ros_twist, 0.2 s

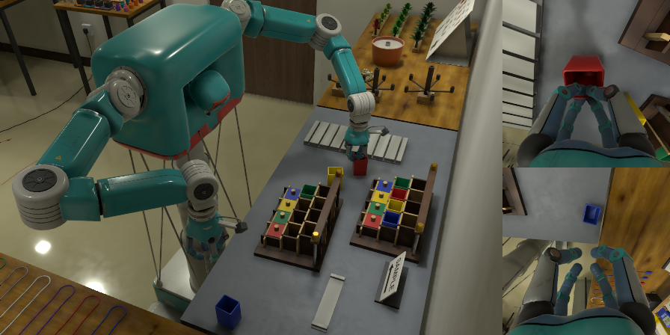R 325 -384 230, -1 -2 -100, -59 -81 2, 22, tips 0 -18 123, 18 0 123, 0 18 123, -18 0 123. L 464 306 65, -1 1 -100, 93 -37 -1, 2, tips 0 7 122, 7 0 122, 0 -8 122, -8 0 122. Base. Camera 784 -948 1045, -39 67 -62, 88 47 -5

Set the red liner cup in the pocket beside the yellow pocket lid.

right_twist: {linear: {x: 0.000, y: 0.000, z: 0.000}, angular: {x: 0.00, y: 0.00, z: 0.00}}
right_gripper: {position: 0.022}
right_thumb: {thumb_x: 0.000, thumb_y: 0.000, thumb_z: 0.000}
right_index: {index_x: 0.000, index_y: 0.000, index_z: 0.000}
right_middle: {middle_x: 0.000, middle_y: 0.000, middle_z: 0.000}
right_ring: {ring_x: 0.000, ring_y: 0.000, ring_z: 0.000}
left_twist: {linear: {x: 0.000, y: 0.000, z: 0.000}, angular: {x: 0.00, y: 0.00, z: 0.00}}
left_gripper: {position: 0.000}
left_thumb: {thumb_x: 0.000, thumb_y: -0.013, thumb_z: -0.011}
left_index: {index_x: -0.015, index_y: 0.000, index_z: -0.025}
left_middle: {middle_x: 0.000, middle_y: 0.018, middle_z: -0.030}
left_ring: {ring_x: 0.016, ring_y: 0.000, ring_z: -0.023}
cmd_vel: {linear: {x: 0.000, y: 0.000}, angular: {z: 0.00}}
